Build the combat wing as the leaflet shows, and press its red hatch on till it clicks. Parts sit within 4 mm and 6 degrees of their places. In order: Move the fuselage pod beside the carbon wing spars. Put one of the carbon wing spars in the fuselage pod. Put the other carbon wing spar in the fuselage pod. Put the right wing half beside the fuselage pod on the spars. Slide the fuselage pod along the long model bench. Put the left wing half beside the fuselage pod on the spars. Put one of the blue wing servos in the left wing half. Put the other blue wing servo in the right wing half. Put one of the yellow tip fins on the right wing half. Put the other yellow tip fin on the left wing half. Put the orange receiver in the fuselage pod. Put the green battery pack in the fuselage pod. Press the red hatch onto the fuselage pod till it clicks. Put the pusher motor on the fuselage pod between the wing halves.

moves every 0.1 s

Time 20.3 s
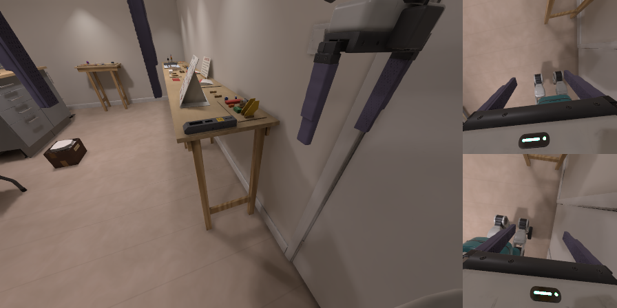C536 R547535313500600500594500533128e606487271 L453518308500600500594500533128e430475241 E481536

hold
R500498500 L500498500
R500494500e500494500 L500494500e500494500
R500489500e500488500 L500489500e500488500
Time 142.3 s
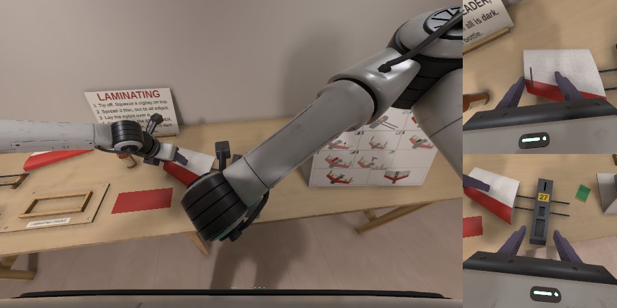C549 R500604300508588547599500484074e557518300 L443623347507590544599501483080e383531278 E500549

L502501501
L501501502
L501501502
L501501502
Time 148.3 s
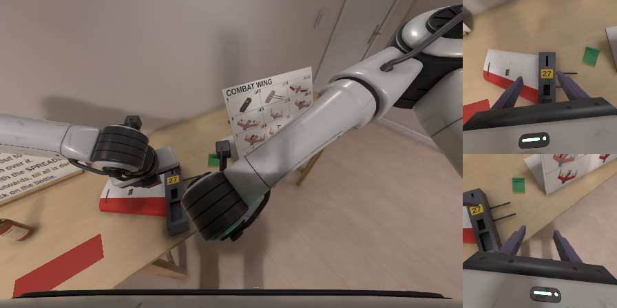C549 R500604300508588547599500484074e557517300 L444605316480590539589500546092e386522280 E500549

R501500500 B500500419
B500500419
R500500500 B500500421
B500500424
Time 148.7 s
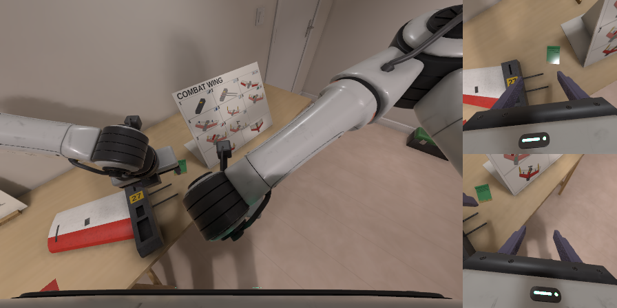C549 R500604300508588547599500484074e560517299 L444605316480590539589500546092e389522283 E500549

B500500427
B500500431
B500500436
B500500442
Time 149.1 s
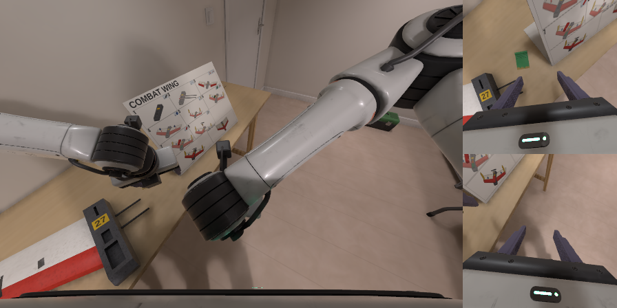C549 R500604300507588547599500484074e557517300 L444605316480590539589500546092e386522280 E500549

B500500449
L499500500 B500500456
R499500500 B500500463
B500500471
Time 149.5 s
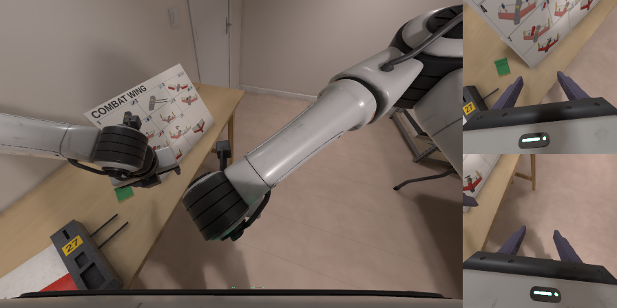C549 R500604300507588547599500484074e558517300 L444605316480590539589500546092e387523281 E500549

B500500480
L499500499 B500500488
R499500500 B499500496
B494500503
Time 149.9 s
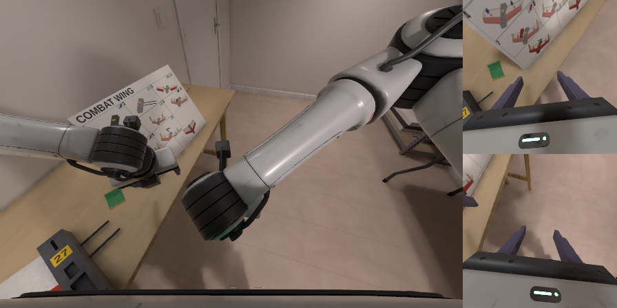C549 R500604300508588547599500484074e557517300 L444605316480590539589500546092e386523279 E500549

B486500508
B476500512
B467499516
B459499520
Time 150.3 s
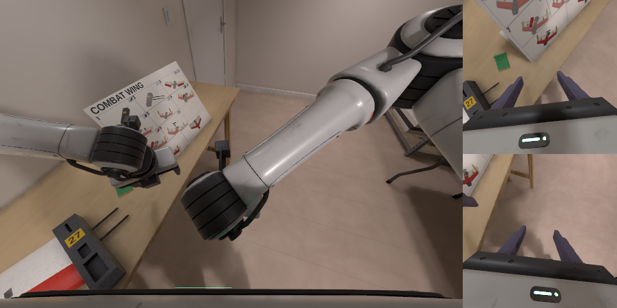C549 R500604300508588547599500484074e557517300 L444605316480590539589500546092e386522279 E500549

B453499523
B447499526
B441499529
B437498531
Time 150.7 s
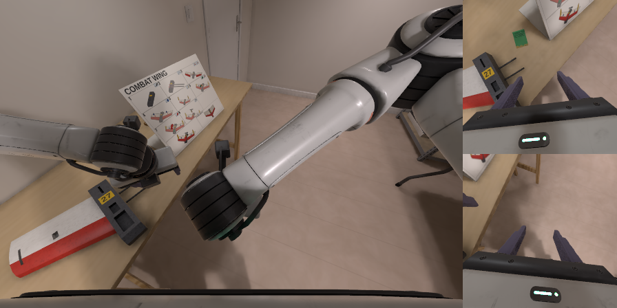C549 R500604300508588547599500484074e557517300 L444605316480590539589500546092e386523279 E500549

L499499499 B434498532
B432498533
B431498534
B432498534
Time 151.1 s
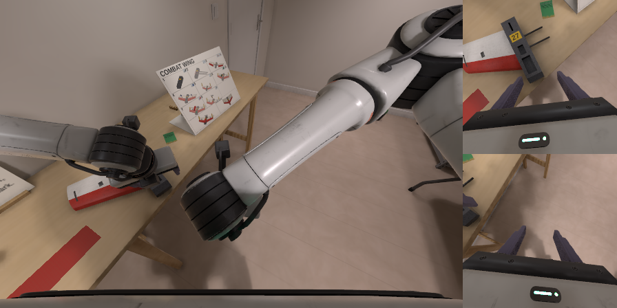C549 R500604300508588547599500484074e557517300 L443605316480590539589500546092e386523279 E500549

B434498533
R500500500 B437498531
B441498529
B446498527
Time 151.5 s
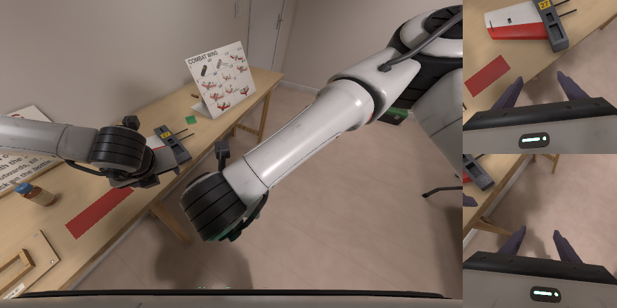C549 R499604300508588547599500484074e557517301 L443605316480590539589500546092e386523279 E500549

B452499524
B459499521
B467500517
L501501501 B475500512
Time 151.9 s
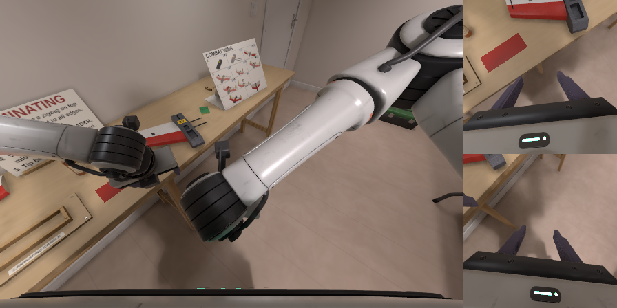C549 R499604300508588547599500484074e557517301 L443605316480590539589500546092e386523279 E500549

B484500508
hold
B502500507
B511500519
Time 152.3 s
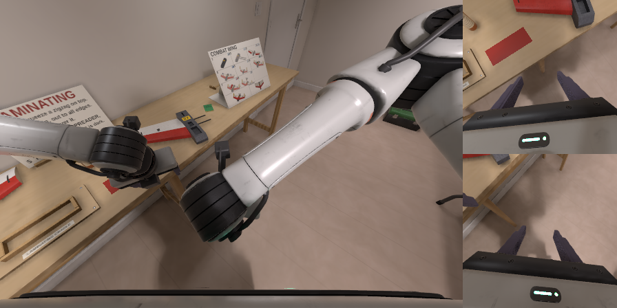C549 R499604300508588547599500484074e556517301 L444605316480590539589500546092e386523280 E500549

B520500535
B528501549
L499501501 B533502559
B537503566
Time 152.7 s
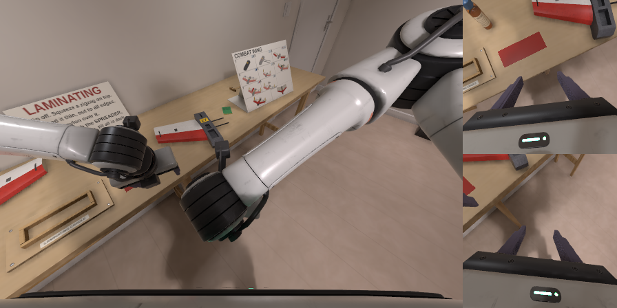C549 R499604300508588547599500484074e556517300 L443605316480590539589500546092e386523279 E500549

R499500500 L499500499 B539503569
B538502568
B535502563
B530502554
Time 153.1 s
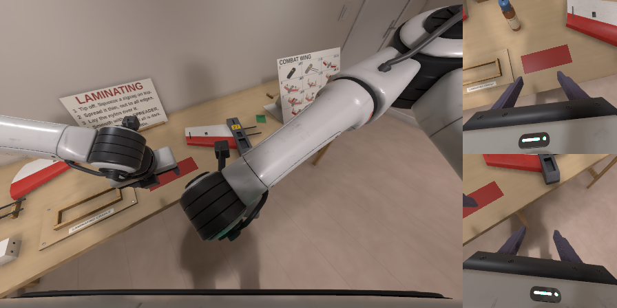C549 R499604300508588547599500484074e557517300 L443605316480590539589500546092e386523279 E500549

B523501542
B515500528
L501499500 B506500512
R502499499 L502499500
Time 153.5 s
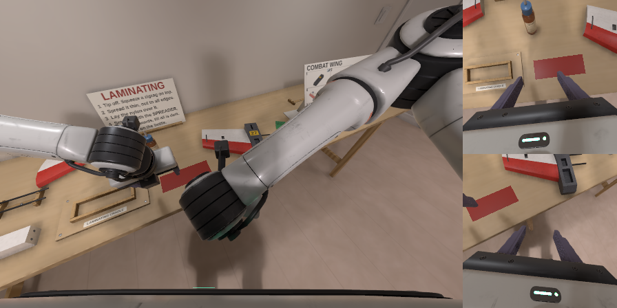C549 R499604300508588547599500484074e557517300 L443605316480590539589500546092e386523279 E500549

hold
R500500500 L500500500
hold
hold
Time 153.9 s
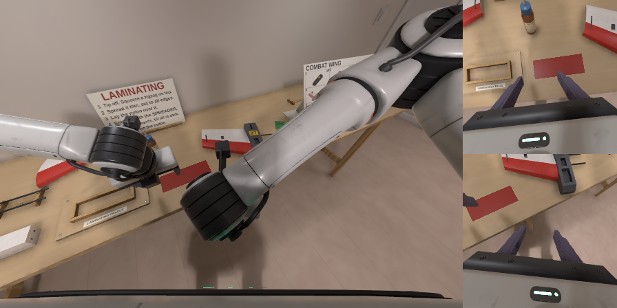C549 R500604300508588547599500484074e557517300 L444605316480590539589500546092e386523279 E500549

hold
R507502512500498500500 L488500506
R515503525500495500500 L474501513
R522505536500493500500 L463501520
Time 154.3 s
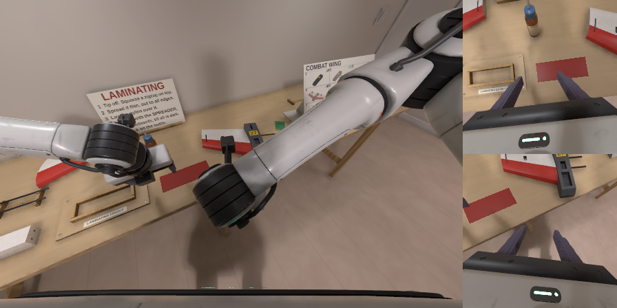C549 R503604306506588547599500487074e563517300 L438605319480590539589500546092e382524275 E500549

R525506542500492500500 L456501523
R527506546500492500500 L453501524
R528506546500492500500 L453501525
R528506546500491500500 L453501525
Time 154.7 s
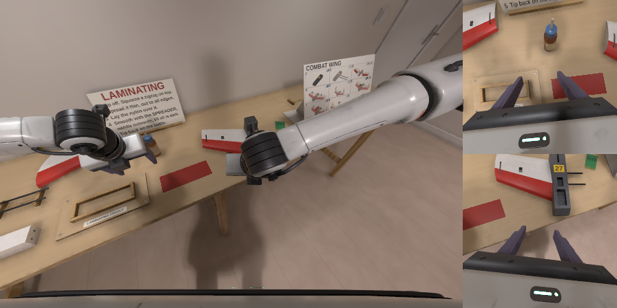C549 R513607323501588547600500498074e583519297 L421606328481590539589500545092e372527261 E500549

R528506546501491500500 L453501525e490503481
R527506546501491500500 L452501524e493502485
R526506544500492500500 L452501525e495503489
R521505534500494500500 L453502524e497503493
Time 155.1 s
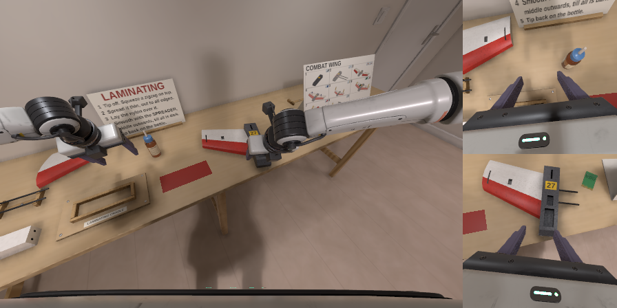C549 R525610343494588547599500511074e596521292 L400607338480590538589500546092e368529254 E500549

R514503524501495500500 L453501525
R508501513 L453501525
R504500505 L453501524
L453501524
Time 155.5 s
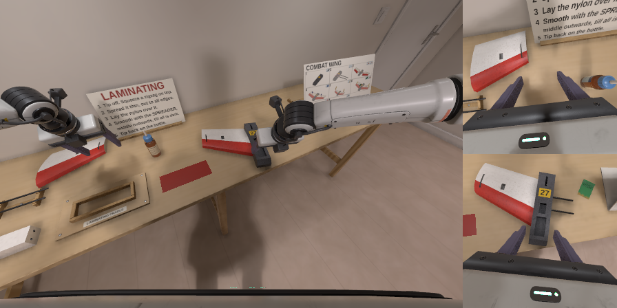C549 R530610352491588547599500517074e599522291 L376607351481590538589500546092e368530254 E500549

L453501525
L452501525500501501500
L454501524
L464501519501500500500
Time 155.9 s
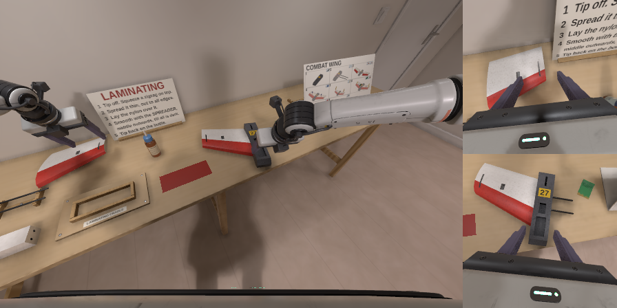C549 R530610352492588547599500517074e599522291 L356608361481590538590500545092e371531262 E500549

L476501513
L487500507
L495500503
L499500501
